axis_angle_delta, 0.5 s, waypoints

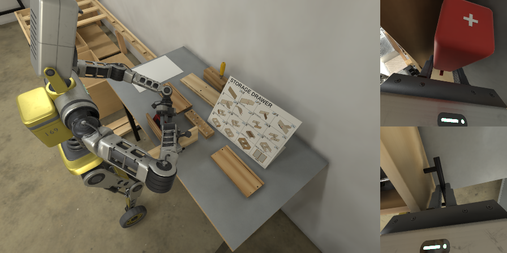R 328 -282 56, 2 1 -100, -1 -100 -1, 11. L 383 -117 48, -51 -69 -51, 73 -4 -68, 42. Base. Camera 91 -765 1001, 34 49 -80, 82 -58 0

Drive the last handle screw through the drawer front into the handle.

right position: 0.0 0.6 0.1; rotation: 0.55 -0.05 0.83 1.9; gripper: 0.0
left position: -0.3 -0.6 0.3; rotation: -0.99 0.14 0.00 0.5; gripper: 0.1
base: 0.0 0.0 0.0
